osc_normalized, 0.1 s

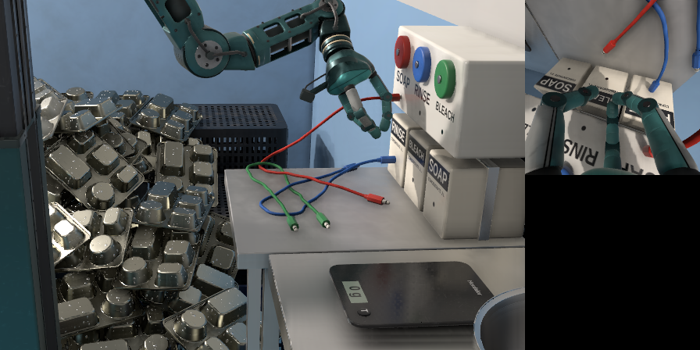R 579 -26 1037, 48 -28 -83, 45 89 -3, 17, tips 0 -33 152, 7 4 152, -8 5 153. Base. Camera 176 -1273 1414, 14 93 -35, 99 -14 2

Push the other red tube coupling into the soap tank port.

[-0.002, -0.047, -0.119, 0.027, -0.001, -0.089, 0.78, 0.000, 0.000, 0.000, 0.000, 0.000, 0.000, 0.000, 0.000, 0.000, 0.000, 0.000, 0.000]
